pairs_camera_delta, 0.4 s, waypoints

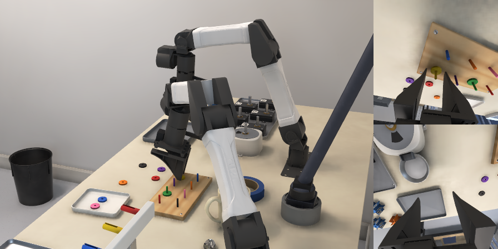R 32 -32 1666, -4 93 37, -38 33 -86, 75. L -16 142 1478, -22 89 40, -20 36 -91, 40. Camera 712, -1 -93 -37

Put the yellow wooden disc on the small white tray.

R: position x=+0 y=+0 z=+0 | L: position x=+0 y=+3 z=+1 rotation rx=+0.5 ry=+0.0 rz=+0.1 grip=-19
